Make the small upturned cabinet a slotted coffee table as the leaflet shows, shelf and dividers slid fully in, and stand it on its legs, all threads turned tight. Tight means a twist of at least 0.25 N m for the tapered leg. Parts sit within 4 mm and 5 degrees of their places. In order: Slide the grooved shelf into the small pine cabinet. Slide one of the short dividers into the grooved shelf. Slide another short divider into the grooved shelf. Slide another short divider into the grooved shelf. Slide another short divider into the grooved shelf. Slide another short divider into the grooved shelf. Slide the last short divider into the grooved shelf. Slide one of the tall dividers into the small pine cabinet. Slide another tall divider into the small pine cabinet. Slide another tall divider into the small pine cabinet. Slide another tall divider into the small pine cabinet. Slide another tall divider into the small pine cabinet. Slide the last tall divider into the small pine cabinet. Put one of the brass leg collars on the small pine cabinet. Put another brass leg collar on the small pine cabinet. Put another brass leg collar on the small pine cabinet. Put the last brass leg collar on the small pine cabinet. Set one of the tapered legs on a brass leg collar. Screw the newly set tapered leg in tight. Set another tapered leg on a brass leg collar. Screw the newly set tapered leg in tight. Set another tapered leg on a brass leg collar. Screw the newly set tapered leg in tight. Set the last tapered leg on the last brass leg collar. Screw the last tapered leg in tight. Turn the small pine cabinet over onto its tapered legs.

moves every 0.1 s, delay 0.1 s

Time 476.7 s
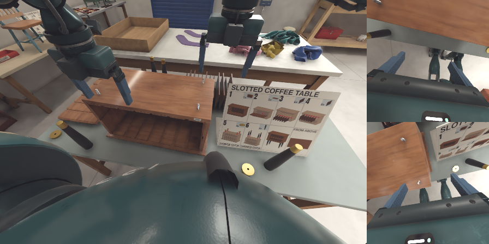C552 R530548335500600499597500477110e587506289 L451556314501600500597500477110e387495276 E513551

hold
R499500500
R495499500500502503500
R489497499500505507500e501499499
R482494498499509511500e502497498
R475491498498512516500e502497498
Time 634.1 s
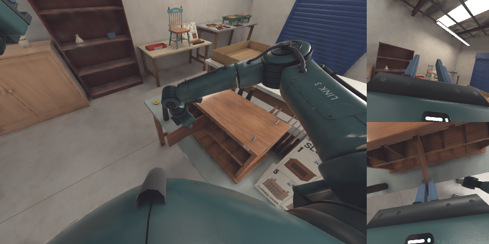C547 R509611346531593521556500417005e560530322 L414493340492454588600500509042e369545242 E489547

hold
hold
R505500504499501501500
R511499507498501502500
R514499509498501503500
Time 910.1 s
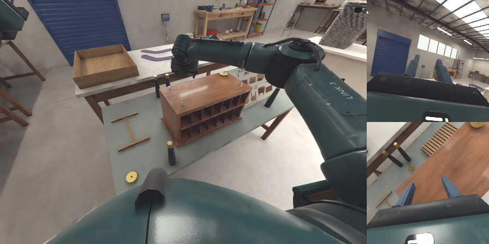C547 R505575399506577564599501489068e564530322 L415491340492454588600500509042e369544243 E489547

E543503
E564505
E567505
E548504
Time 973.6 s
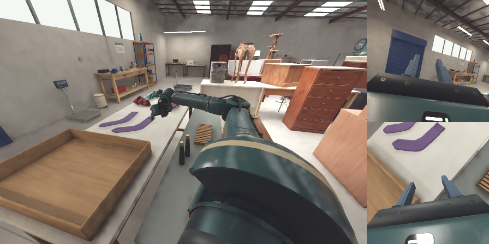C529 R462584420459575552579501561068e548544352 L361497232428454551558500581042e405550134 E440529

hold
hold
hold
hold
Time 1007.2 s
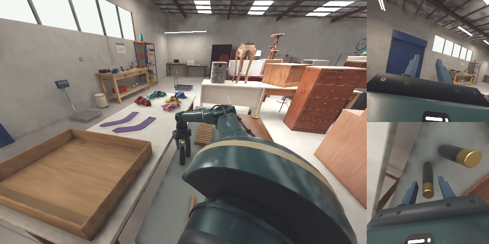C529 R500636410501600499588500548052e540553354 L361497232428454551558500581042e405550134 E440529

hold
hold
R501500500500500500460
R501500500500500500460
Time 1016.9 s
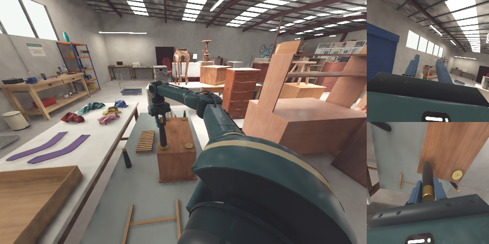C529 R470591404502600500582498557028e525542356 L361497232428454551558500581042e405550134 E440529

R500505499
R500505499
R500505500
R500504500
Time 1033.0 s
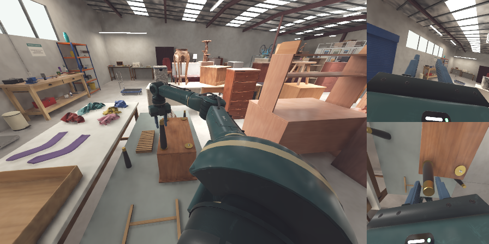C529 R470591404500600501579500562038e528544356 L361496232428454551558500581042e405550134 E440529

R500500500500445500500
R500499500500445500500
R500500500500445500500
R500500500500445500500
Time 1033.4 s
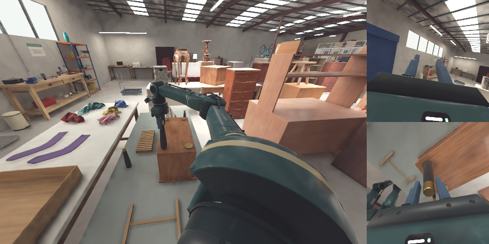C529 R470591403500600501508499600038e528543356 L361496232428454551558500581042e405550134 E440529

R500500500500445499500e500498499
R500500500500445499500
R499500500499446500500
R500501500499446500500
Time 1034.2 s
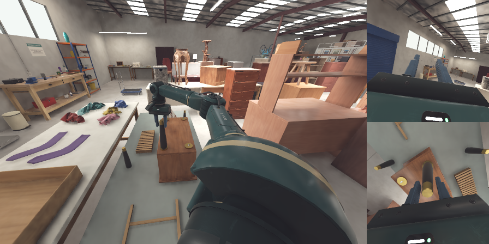C529 R470591403500600501400500500038e528543356 L361496232428454551558500581042e405550135 E440529

R500500500500445500500
R501500500500449500500
R501500500500468500500
R500500500500488500500
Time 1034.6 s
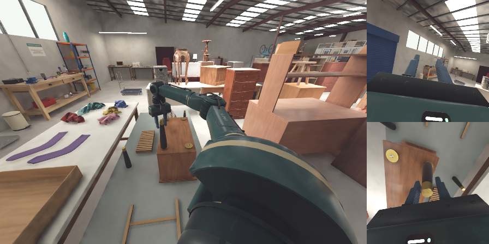C529 R470591403500600501422500437038e528543356 L361496232428454551558500581042e405550135 E440529

hold
hold
R500500500500500500462
hold
hold
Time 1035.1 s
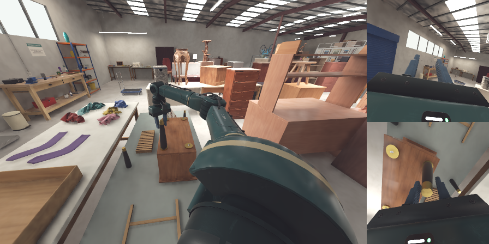C529 R470591403500600501424500435034e528543356 L361496232428454551558500581042e405550134 E440529

hold
hold
hold
R499500499500504500500
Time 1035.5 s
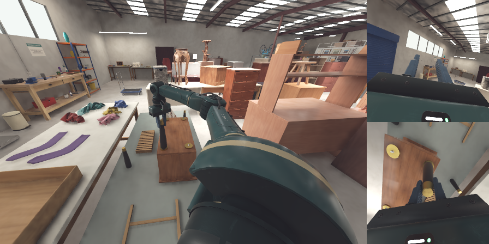C529 R470591404500600501424501435026e528543356 L361496232428454551558500581042e405550134 E440529

R499500499500523500500e498496500
R498500499500544500500
R499500499500554500500
R499500499500555500500
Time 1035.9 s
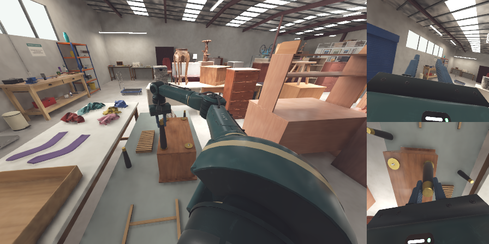C529 R470591404500600501401500484026e528543356 L361496232428454551558500581042e405550134 E440529

R499500499500555500500
R499500499501556500500
R499500499501556500500e501499499
R499500499500556501500
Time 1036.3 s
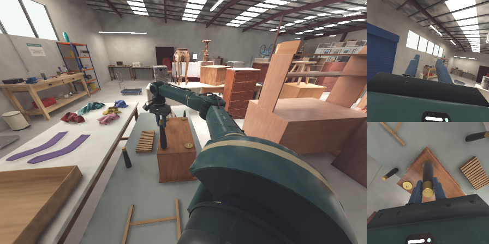C529 R470591404501600501421500561026e528543356 L361496232428454551558500581042e405550134 E440529

R499500499500556501500
R499500499501556501500
R499500499501556500500e501498499
R499500499501555500500
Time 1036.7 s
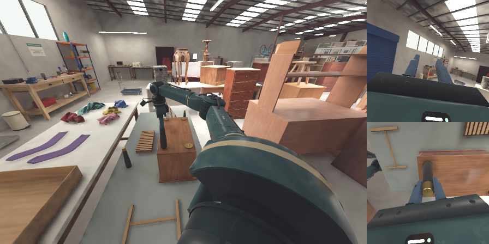C529 R470591404500600501492499600026e528543356 L361496232428454551558500581042e405550134 E440529

R500500499501555500500
R500500499501555500500
R500500498501556500500
R499500498500556500500e501498500 Le500500499
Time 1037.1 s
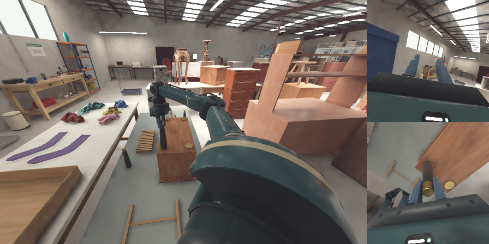C529 R470591404500600501568499573026e528544356 L361497232428454551558500581042e405550134 E440529

R499500498500555500500
R499500498500555500500
R499500498500556500500
R499500498500556500500
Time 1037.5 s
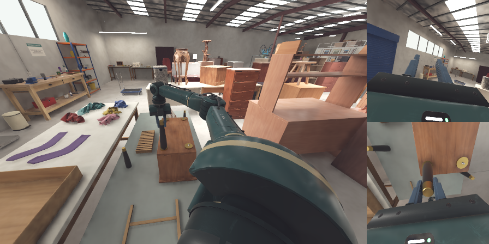C529 R470591404500600501600500500026e528544356 L361497232428454551558500581042e405550134 E440529

R499500498500555500500e501498500 Le500500499
R499500498500555501500
R499500498500556501500
R498500498500556501500
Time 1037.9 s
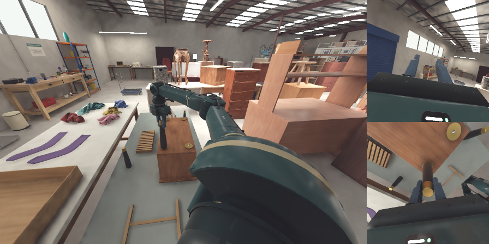C529 R471591404500600501568500426026e528544356 L361497232428454551558500581042e405550134 E440529

R498500498501555501500
R498500498501555501500e501498500 Le500500499
R498500498501555501500
R498501499501552500500
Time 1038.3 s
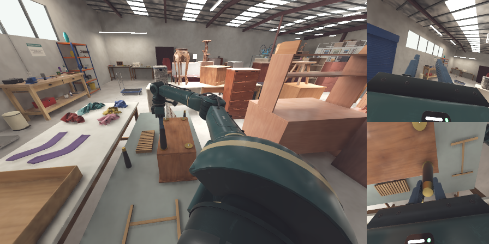C529 R470591404500600501492501400026e528543356 L361496232428454551558500581042e405549134 E440529

R498501499500533500500
hold
hold
hold
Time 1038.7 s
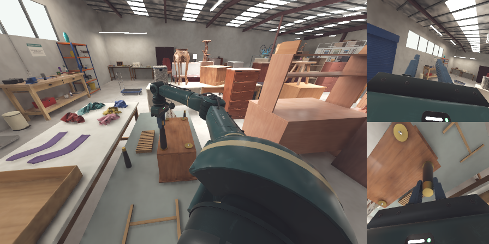C529 R471591404500600500464500407026e528543356 L361496232428454551558500581042e405549134 E440529

R500500500
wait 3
R498500499500477500512
R498500499500454500500
R498501499500446500500
R500501500500446500500
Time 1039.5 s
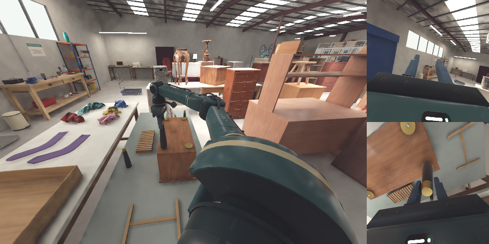C529 R470591403500600501507501400038e528544356 L361496232428454551558500581042e405549134 E440529

R500500500500445500500e501498499
R501499500499445500500
R500500500499445500500
R500501500500444500500
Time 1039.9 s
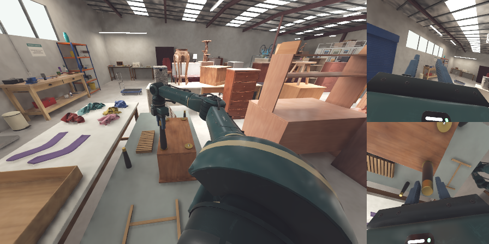C529 R470592403500600501578501437038e528544356 L361497232428454551558500581042e405550134 E440529

R500500500500445500500
R501500500500446499500e500497500 Le500500499
R500500500500445499500
R500499500499445500500
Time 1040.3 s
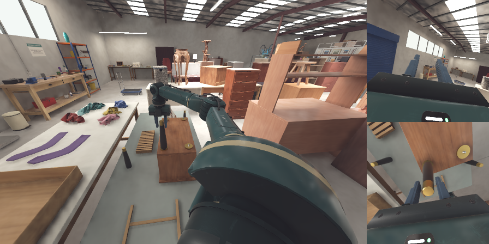C529 R470592403500600501599500515038e528544356 L361497232428454551558500581042e405549134 E440529

R500500500499445500500
R500500500500445500500
R500500500500445500500
R500500500500445499500e499497500 Le500500499
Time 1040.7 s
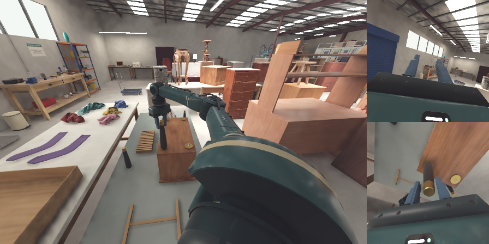C529 R470591403499600501556500583038e528544356 L361497232428454551558500581042e405549134 E440529

R500500500500445499500
R500500500499445500500
R500500500499445500500
R500500500500445500500
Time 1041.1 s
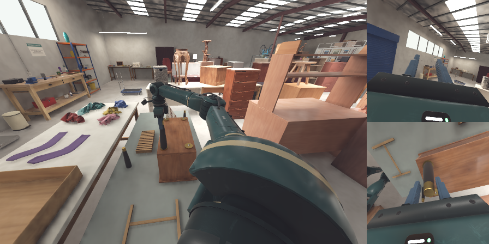C529 R470591403500600500477499597038e528544356 L361497232428454551558500581042e405549134 E440529

R500500500500446500500e500498499
R500500500500445500500
R500500500500445500500
R500500501500445500500
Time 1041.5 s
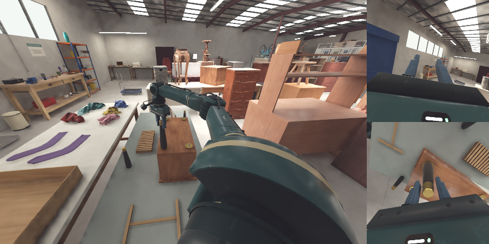C529 R470591403500600501413499549038e528544356 L361497232428454551558500581042e405549134 E440529

R500500500500445500500
R500500500500445499500e499497500 Le500500499
R500500500500445499500
R499500500499449500500
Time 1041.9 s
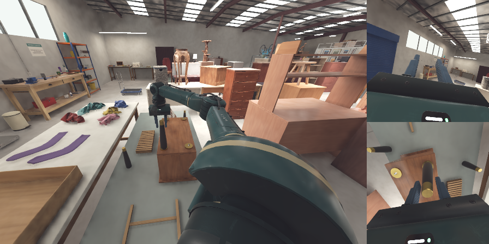C529 R470591403500600501405500469038e528543356 L361496232428454551558500581042e405549134 E440529

R500500500499468500500
R500500500500488500500
hold
hold
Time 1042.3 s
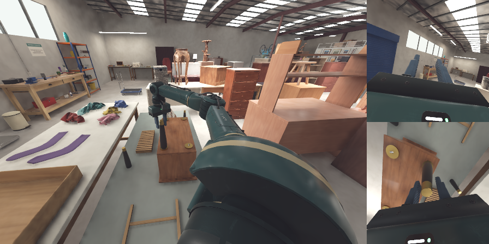C529 R470591403500600501424500435038e528543356 L361496232428454551558500581042e405549134 E440529

R501500500500500500462
hold
R500500500
hold
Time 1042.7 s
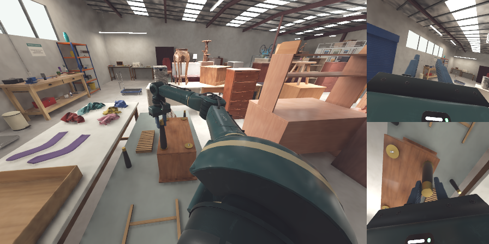C529 R470591404500600501424501435027e528543356 L361496232428454551558500581042e405549134 E440529

R498500499500504500500
R498500499500523500500
R498500499500544501500
R498500499500554501500e499499500
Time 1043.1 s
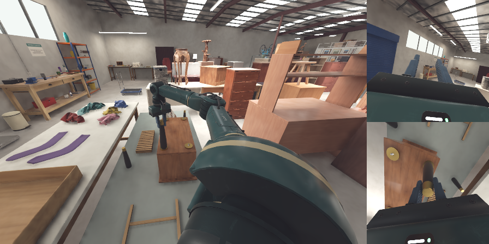C529 R470591404500600501411501455027e528544356 L361496232428454551558500581042e405549134 E440529

R498500499500555501500
R498500499501556501500
R499500499501556501500
R499500499500555501500e500497499
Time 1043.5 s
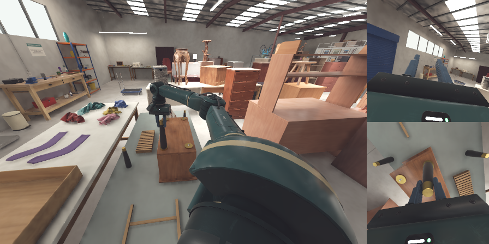C529 R470591404500600501406500534027e528544356 L361496232428454551558500581042e405549134 E440529

R499500499500556501500
R499500499500556501500
R499500499501556501500
R499500499501555500500
